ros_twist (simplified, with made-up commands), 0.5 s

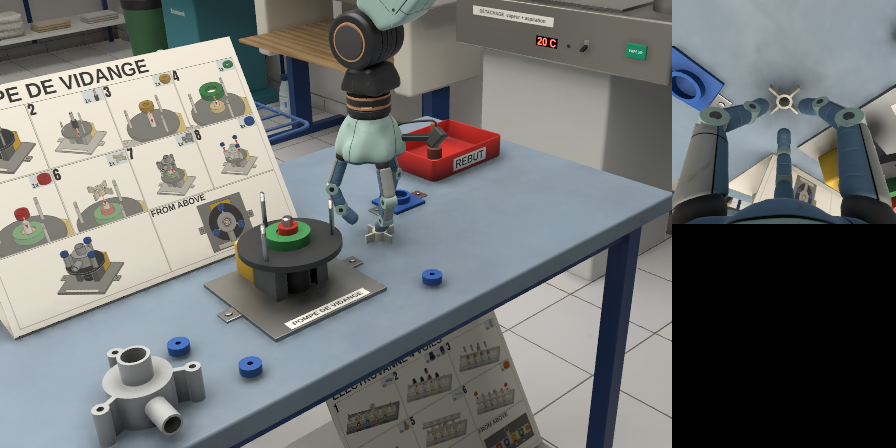R 514 114 38, 0 1 -100, -25 97 0, 40, tips 0 -28 147, 24 14 147, -24 14 147. Base. Camera -247 751 514, 72 -54 -44, -62 -78 -5

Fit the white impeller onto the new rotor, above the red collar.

twist: {linear: {x: 0.001, y: 0.000, z: -0.043}, angular: {x: 0.00, y: 0.01, z: -0.01}}
gripper: {position: 0.040}
thumb: {thumb_x: 0.000, thumb_y: 0.000, thumb_z: 0.000}
index: {index_x: 0.000, index_y: 0.000, index_z: 0.000}
middle: {middle_x: 0.000, middle_y: 0.000, middle_z: 0.000}
cmd_vel: {linear: {x: 0.000, y: 0.000}, angular: {z: 0.000}}
